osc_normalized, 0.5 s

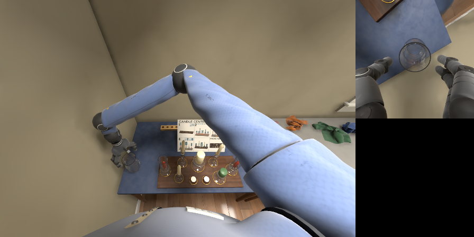R 504 345 206, 0 0 -100, -80 60 0, 111, tips 0 -68 176, 15 66 178, -15 66 178. Base. Camera 137 -1 986, 68 -1 -74, -1 -100 0

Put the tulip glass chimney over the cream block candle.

[0.003, -0.015, -0.297, -0.012, 0.002, 0.000, -0.26, 0.000, 0.040, 0.001, 0.000, -0.054, 0.001, 0.000, -0.058, 0.000, 0.000, 0.000, 0.000]
